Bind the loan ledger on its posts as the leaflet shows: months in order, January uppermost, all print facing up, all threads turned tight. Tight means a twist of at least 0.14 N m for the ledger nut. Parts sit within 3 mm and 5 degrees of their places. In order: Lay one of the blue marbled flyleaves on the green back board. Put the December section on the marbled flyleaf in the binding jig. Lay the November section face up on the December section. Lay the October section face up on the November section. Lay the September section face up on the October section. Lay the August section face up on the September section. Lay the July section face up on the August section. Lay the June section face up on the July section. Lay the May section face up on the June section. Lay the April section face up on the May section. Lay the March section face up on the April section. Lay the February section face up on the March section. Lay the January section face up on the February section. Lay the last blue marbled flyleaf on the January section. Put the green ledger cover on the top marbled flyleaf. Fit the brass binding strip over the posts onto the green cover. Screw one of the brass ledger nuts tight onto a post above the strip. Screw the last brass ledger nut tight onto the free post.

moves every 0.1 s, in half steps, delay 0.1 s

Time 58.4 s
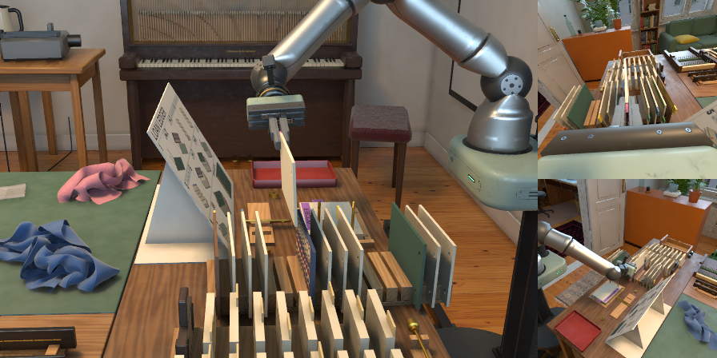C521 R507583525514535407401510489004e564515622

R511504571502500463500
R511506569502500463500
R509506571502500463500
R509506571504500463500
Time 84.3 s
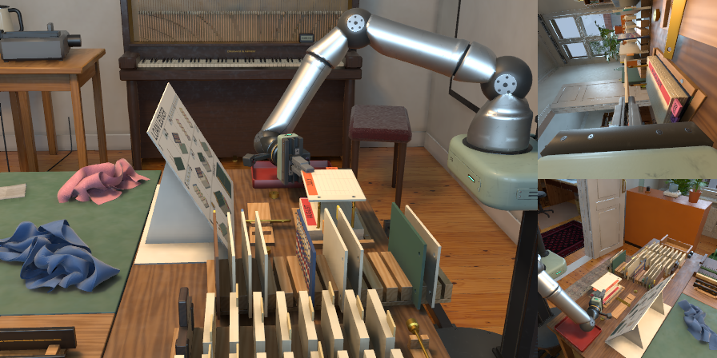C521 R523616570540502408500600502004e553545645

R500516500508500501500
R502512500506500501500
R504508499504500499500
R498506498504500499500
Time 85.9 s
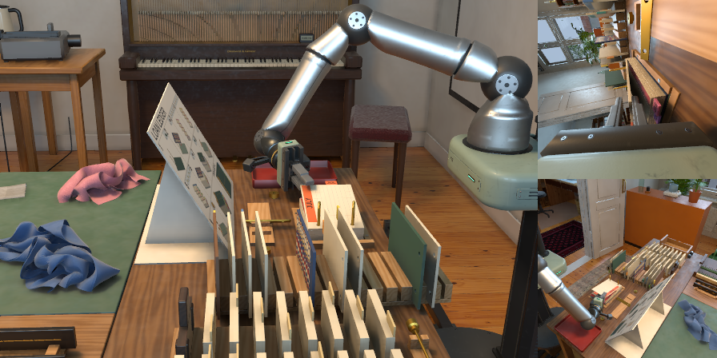C521 R523624570540518410499598519039e553543640

hold
R499500504
R498500512
R498500523
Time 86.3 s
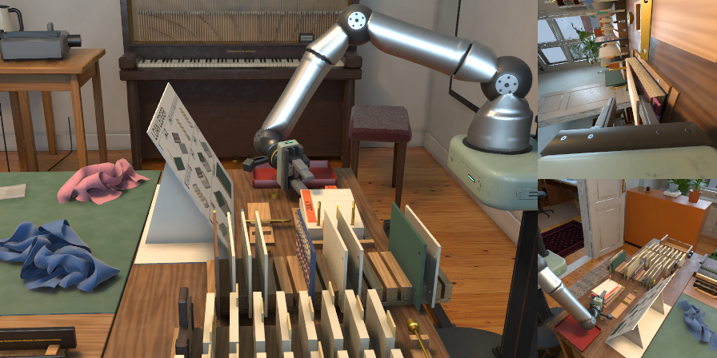C521 R522624571540518410499598519039e553543641

R496498537
R496494539500498502500
R496488529498498511500
R498480512497498519474
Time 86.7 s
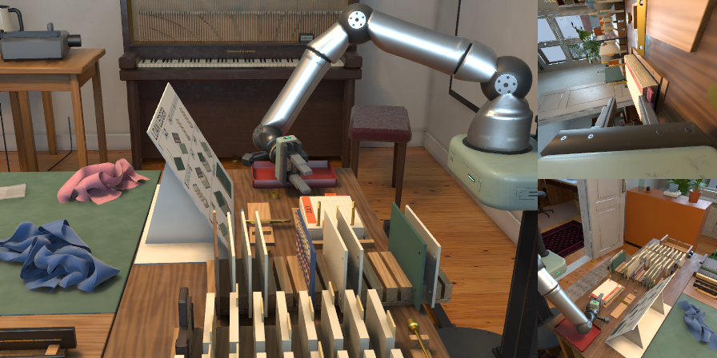C521 R521623578540519410495598518039e554542644

R499470496496496525500
R502466486495496531500
R501464482493496533500
R501462480493496533500
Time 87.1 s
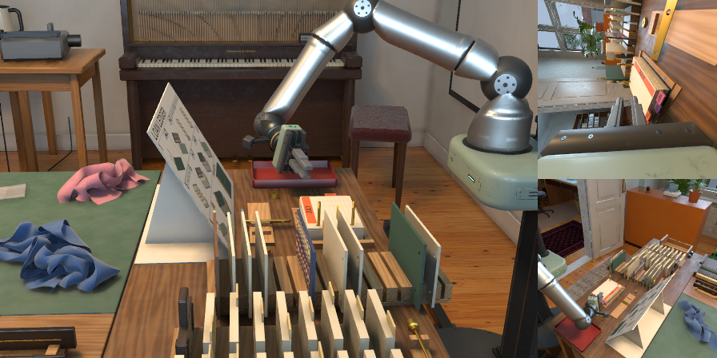C521 R522616577538523410476596515013e557536645

R500466476493496533500
R503470467493494533500e514472502
R503480455493496533500
R503488445493496533500
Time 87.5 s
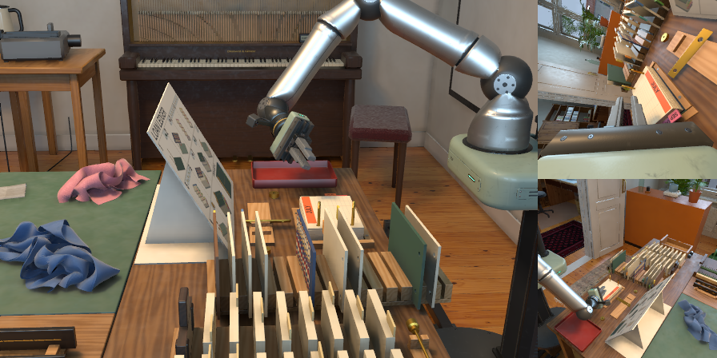C521 R522609568534529410448585508013e561527644

R504490439493496535500
R504492437493496535500
R504494437495496533500
R504494435493496533500
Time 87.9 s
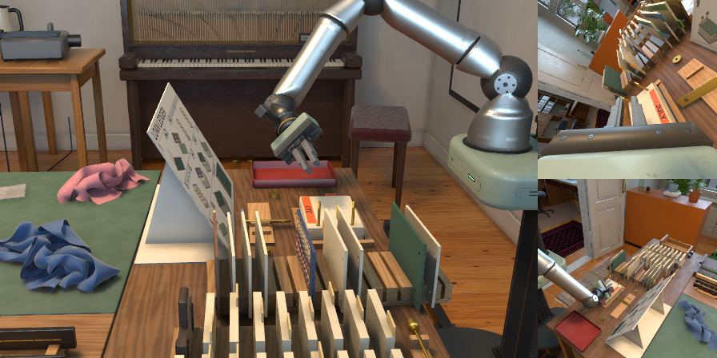C521 R523607554529533410427569502013e561524640

R506494434493496533500
R504494435493496533500
R504494435493496533500
R504498439493496533500
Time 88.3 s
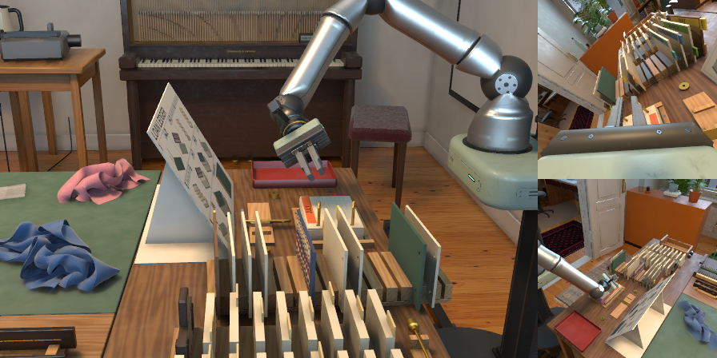C521 R524606539523534409412547495013e560524637

R505502441493498535500
R503508443493498535500
R503512445495496533500e483530497
R502514447495496531500e484534499
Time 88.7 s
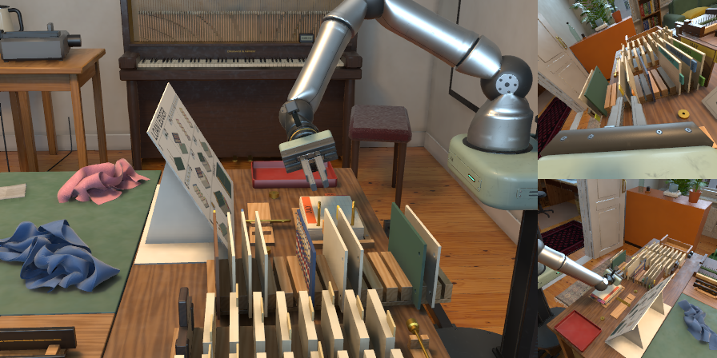C521 R525607526517535408403522491013e558528635

R502514451493496532500
R504510459494498527500
R502508471497498519500
R502504486
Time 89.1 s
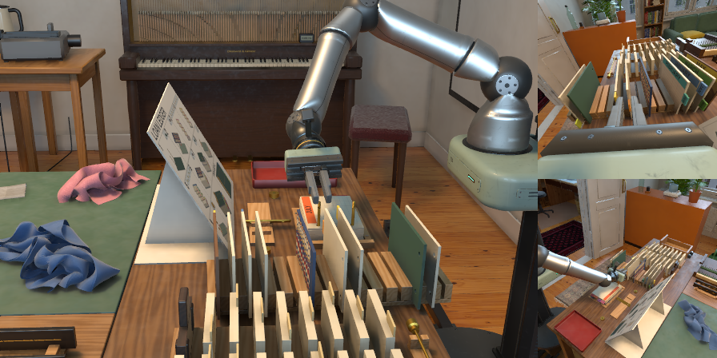C521 R526610518512534407401503488013e555534635

R499502494500500502500
R500500498
hold
hold
R501502494498500500500
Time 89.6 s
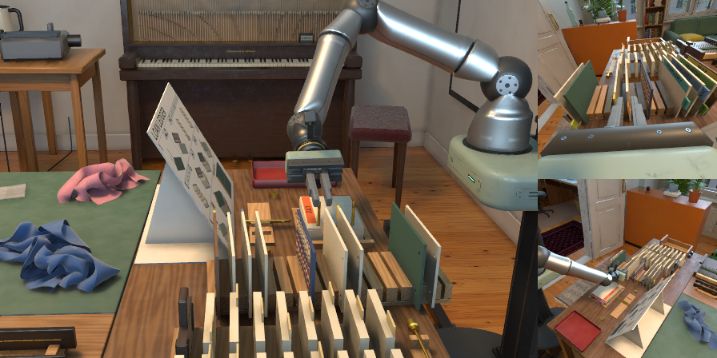C521 R526610516512535407401500488013e554535634

R502508486
R502512473
R503514467
R505514465
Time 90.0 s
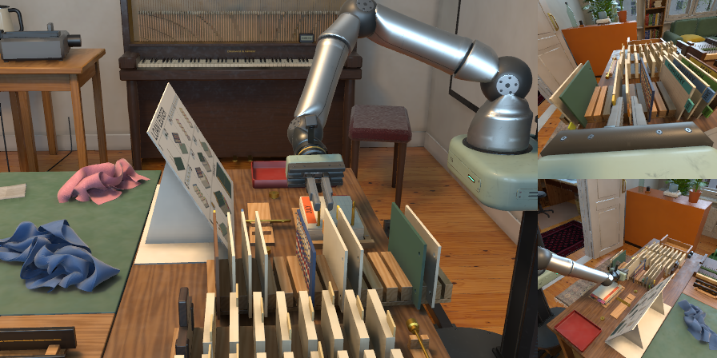C521 R526612512512534407401500488013e552539631

R505512467
R504510475
R501506484
R501502492
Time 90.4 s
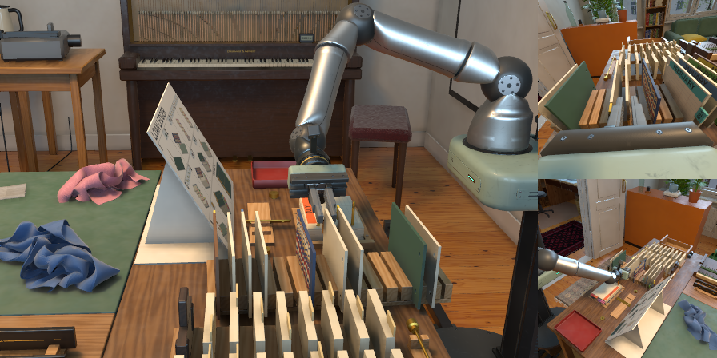C521 R527615506512534407401500488013e551542627

hold
hold
R500500500500500500487
hold
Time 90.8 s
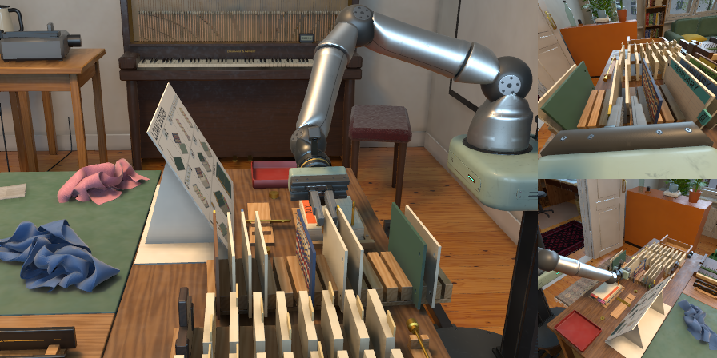C521 R527615505512534407401500488013e551542627

hold
hold
hold
R500490500
R500478502
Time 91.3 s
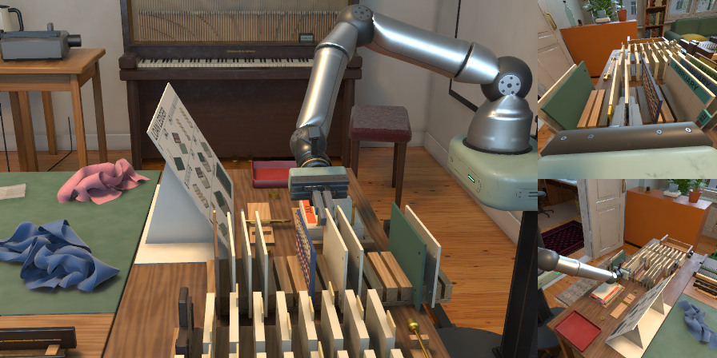C521 R527614505512534407401500488004e551541626

R499456506
R496438515
R497426533
R495420547
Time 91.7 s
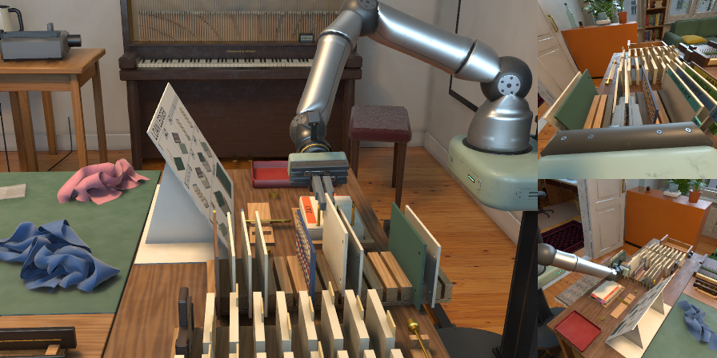C521 R527604507512534407401500488004e556530629

R493418556
R493422558500500498500
R494438562501500492500
R494460564499500484500
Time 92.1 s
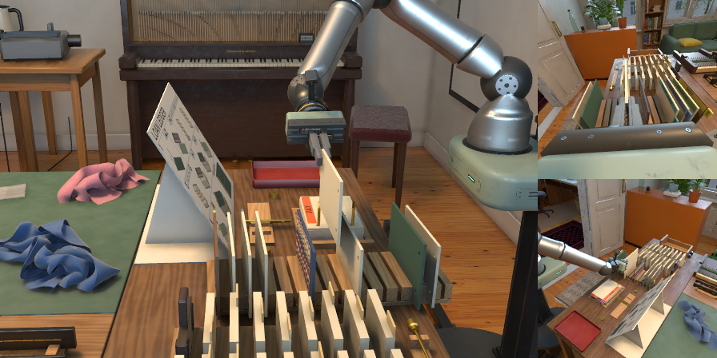C521 R525586520512534407401502488004e566515635

R494482566500500474500
R494498568503502465500
R494506568504502463500
R494506568502500463500
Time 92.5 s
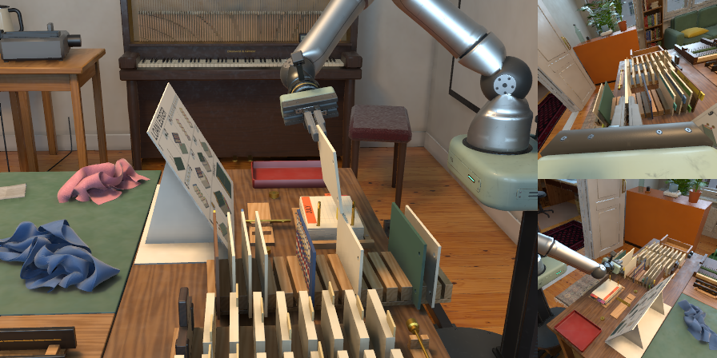C521 R524583535518533407403524490004e570512639

R495506570502500463500
R497506569502500463500e498512525
R496506567502500463500e496514525
R494508564503502465500e495514521
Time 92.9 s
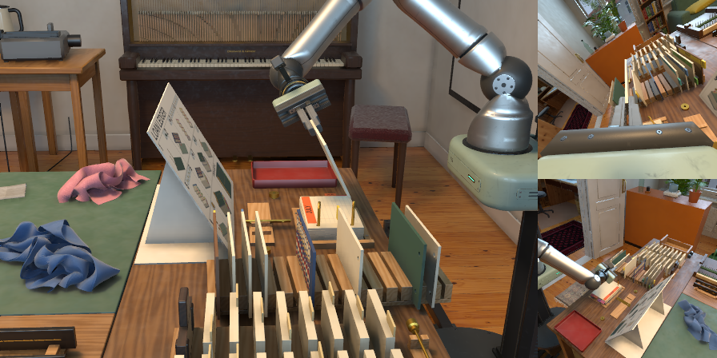C521 R523584551527528408414550491004e569514644

R496516551503502465500e490520516
R498524541504500463500e483528511
R500530526504500463500
R501534516502502463500
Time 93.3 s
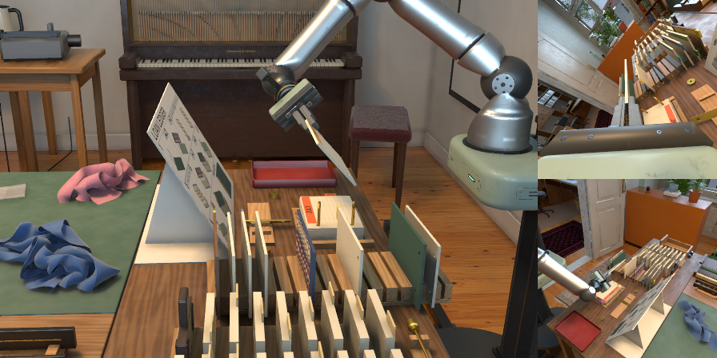C521 R522587561532523408429570493004e568518646

R500538514502502463500
R500540514502500463500
R500538512502500463500
R500538512502502463500
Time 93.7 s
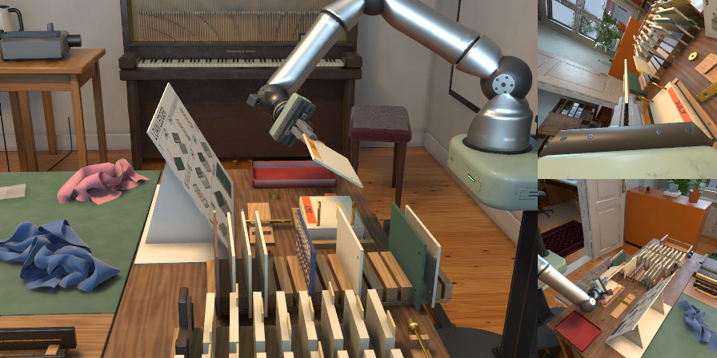C521 R523597565538514409455589495004e561529647

R500538514504502463500
R500538514503500465500
R500538514503500465500
R500538512503502467500
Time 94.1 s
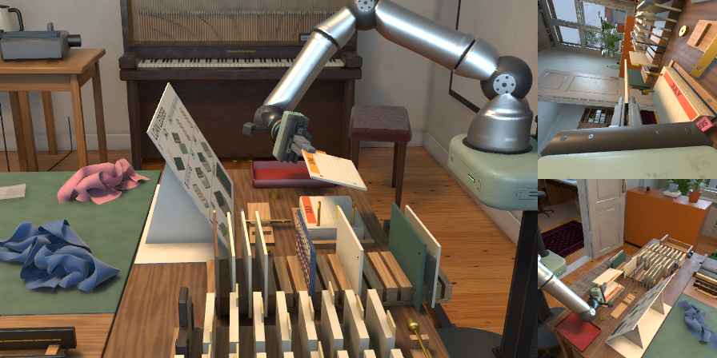C521 R522605568540506409482598498004e556538647

R500536510502502475500
R499534506501500482500
R500526502
R500516500
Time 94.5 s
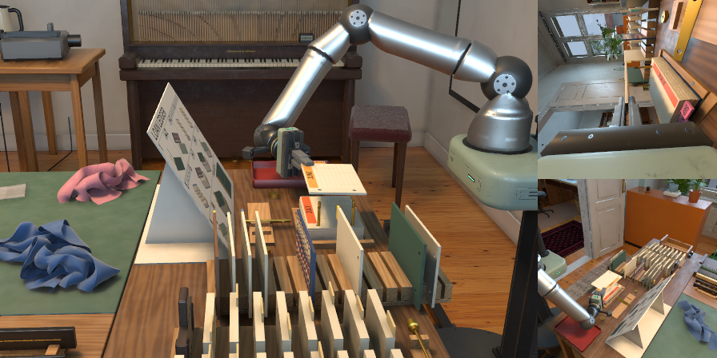C521 R522613570540500408500600500004e554545646

R500506500500500500500
hold
hold
R500502500
R500506500500502498500
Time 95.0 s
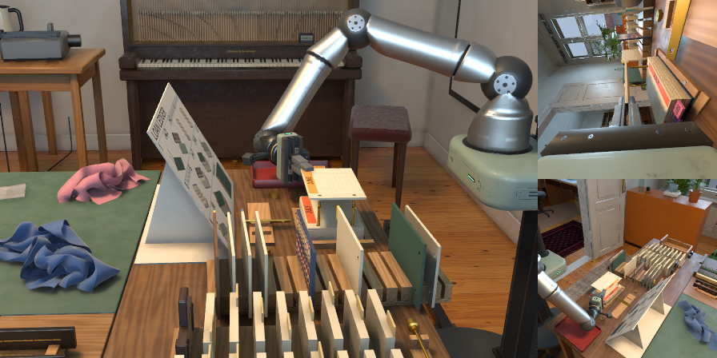C521 R522615570540500408500600500004e553546646

R502508500502502498500
R502510502504500499500
R500512500506498501500
R500514500508500501500
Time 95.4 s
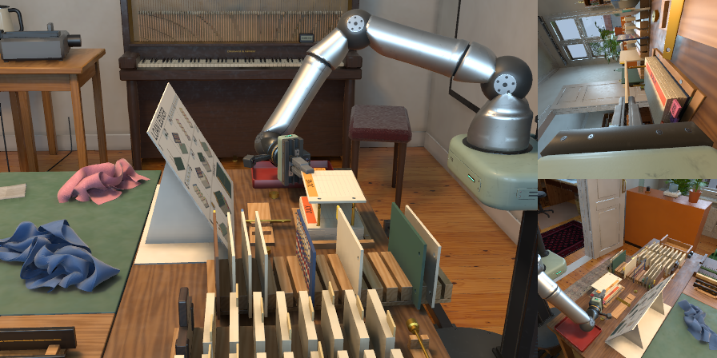C521 R523616570539501408501600502004e553546646

R502512500508500501500
R504508501506500501500
R498506500504500499500
R494506499504498499500
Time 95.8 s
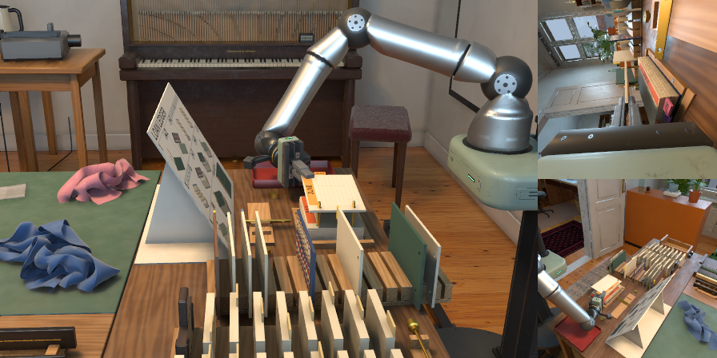C521 R523619570539507408500600508004e553545645

R496512499508500501500
R502514500508500501500
R504514499508500501500
R502514498510500500500
